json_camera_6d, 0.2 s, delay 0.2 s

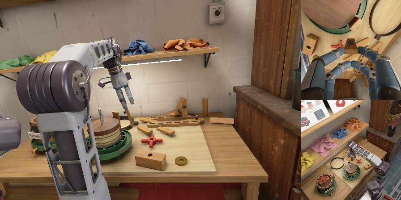R -101 14 801, 29 87 41, -19 -37 91, 26, tips 19 -20 146, 18 22 147, -18 6 142, -18 -5 142. Base. Camera 458, -11 -95 -31
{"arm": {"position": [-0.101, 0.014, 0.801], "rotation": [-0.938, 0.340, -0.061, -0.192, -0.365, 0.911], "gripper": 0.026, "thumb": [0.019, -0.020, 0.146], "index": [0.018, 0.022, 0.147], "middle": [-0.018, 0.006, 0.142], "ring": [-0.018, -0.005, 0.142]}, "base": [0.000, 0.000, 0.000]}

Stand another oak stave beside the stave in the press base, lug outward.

{"arm": {"position": [-0.136, 0.010, 0.823], "rotation": [-0.825, -0.019, 0.565, 0.486, -0.533, 0.692], "gripper": 0.011, "thumb": [0.019, -0.002, 0.140], "index": [0.018, -0.004, 0.137], "middle": [-0.018, -0.005, 0.137], "ring": [-0.018, 0.005, 0.137]}, "base": [0.000, 0.000, 0.000]}
